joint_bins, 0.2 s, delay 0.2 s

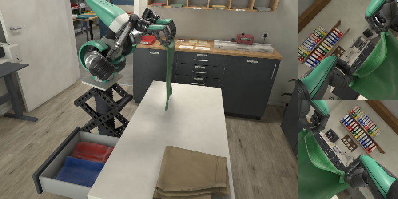R joints 105 53 -51 128 63 -83 42, 474 -103 1227, 55 5 -84, 75 41 52, 2, tips 10 34 124, 22 50 125, 1 52 128, -13 48 121, -28 49 109. L joints 126 54 -69 131 65 -88 57, 450 104 1226, 53 5 -85, -82 28 -50, 0, tips 15 -37 124, 23 -53 124, 7 -50 127, -13 -47 122, -28 -49 109. Torso joints 208. Base. Camera 785 -1302 1520, -29 84 -47, 94 33 2

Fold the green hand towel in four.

118 134 120 135 117 139 134 0 128 128 128 128 128 128 128 128 128 128 128 128 128 128 128 119 131 119 131 115 136 131 0 128 128 128 128 128 128 128 128 128 128 128 128 128 128 128 130 128 128 128
